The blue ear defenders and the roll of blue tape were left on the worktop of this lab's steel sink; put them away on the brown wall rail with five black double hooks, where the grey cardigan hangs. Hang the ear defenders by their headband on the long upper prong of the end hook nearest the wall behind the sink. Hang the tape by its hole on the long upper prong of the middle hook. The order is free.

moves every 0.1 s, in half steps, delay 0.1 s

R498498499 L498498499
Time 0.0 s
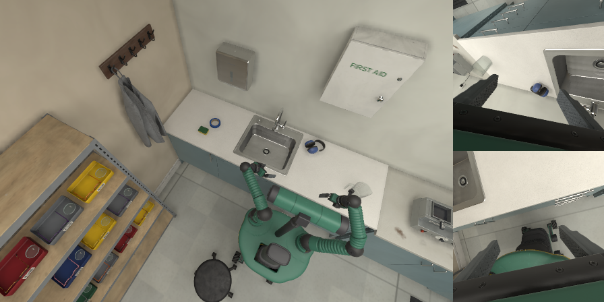C561 R665857346493596527586520453110e682844272 L574862404572567519452528583110e552830319

B500500498
B500500493
B501501487
B501501480
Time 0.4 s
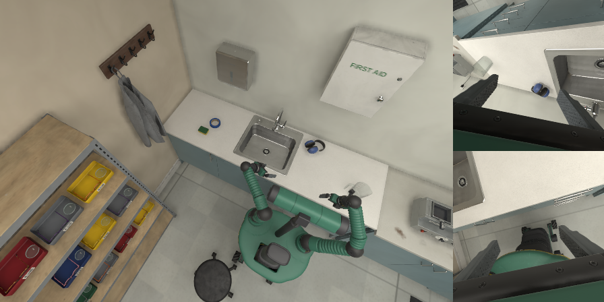C561 R666857345493596527585520451110e682844271 L575862404572567518453528584110e553830320

B501501473
B501501467
B502502461
B502502455
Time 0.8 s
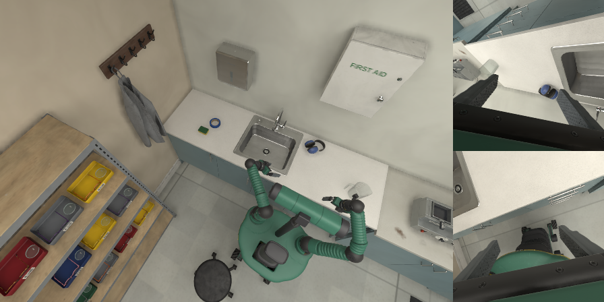C561 R670857339496596528580520444110e680844264 L585862405573567511461528588110e554830323

B503502449
B503502444
B503503439
B503503435
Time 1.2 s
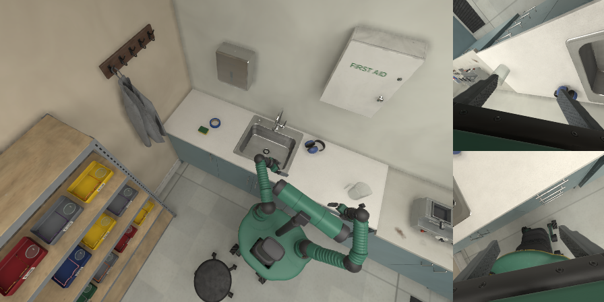C561 R675857327500596528570520432110e674844252 L602862406574567499475528593110e559830329

B503503431
B503503427
B504503424
B504503421
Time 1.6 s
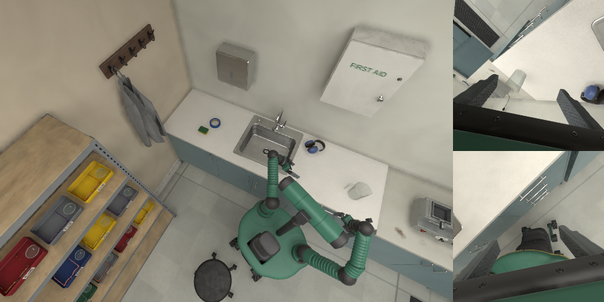C561 R679857309506596528554520418110e662844237 L625862402572567483496528596110e566830336

B504503419
B504503418
B504504417
B504504416
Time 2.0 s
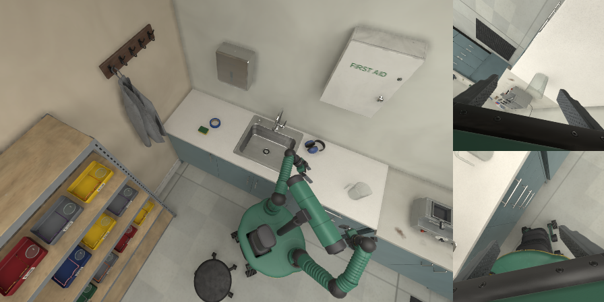C561 R679857285514596525529520407110e640844220 L653862390564567464523528593110e579830344

B504503416
B504503417
B504503418
B504503419
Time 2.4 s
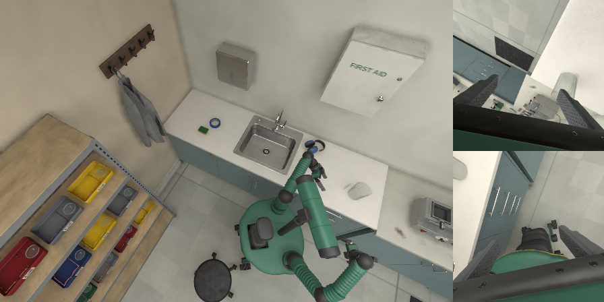C561 R674857267519596521508520402110e624844213 L672862375555567451543528586110e588830346

B503503422
B503503425
B504503428
B503503432
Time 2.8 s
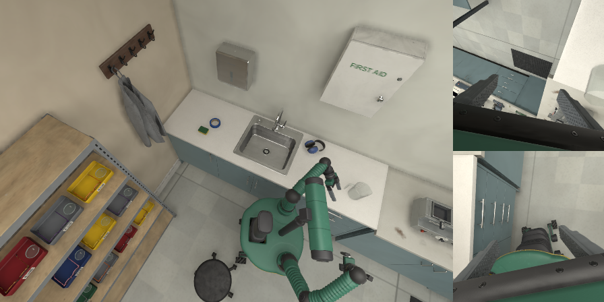C561 R664857250523596516485520403110e603844208 L687862355542567439562528573110e599830347

B503503436
B503503440
B503502446
B502502451
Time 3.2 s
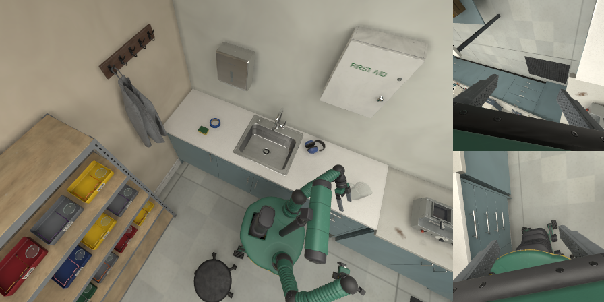C561 R654857237526596511466520408110e585844209 L696862337529567432575528560110e609830345

B502502456
B502502463
B501501469
B501501475
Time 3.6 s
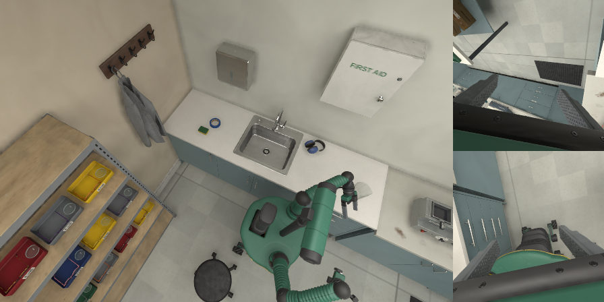C561 R646857231527596508455520413110e573844211 L700862324521567429582528550110e615830343

B501501482
B501501489
B500501495
B497508499
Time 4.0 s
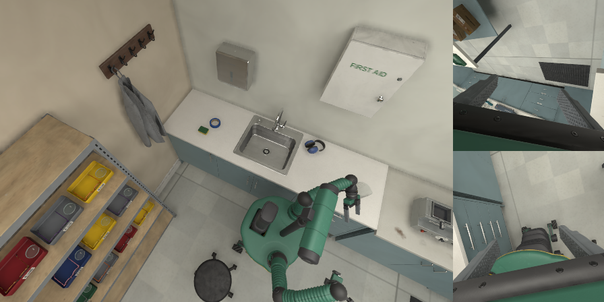C561 R642857228528596507451520415110e568844213 L702862318517567428584528546110e618830342

B492521500
B488533500
B488535501
B491527501
